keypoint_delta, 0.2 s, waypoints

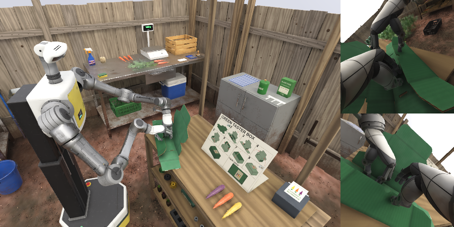R -34 893 992, 38 92 8, 91 -38 18, 49, tips 14 23 133, 25 88 135, 6 88 135, -12 88 131. L -26 929 1075, 3 99 -11, -18 11 98, 14, tips 16 -35 134, 24 -65 135, 7 -65 135, -12 -66 131. Base. Camera 1822, 0 57 82, 100 0 0

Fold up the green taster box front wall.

R504521501495504499516492501t498487502i500500500m500501500r500500500 L500512501496501504499499492t499506502i500500500m500500500r500500500 B500500500
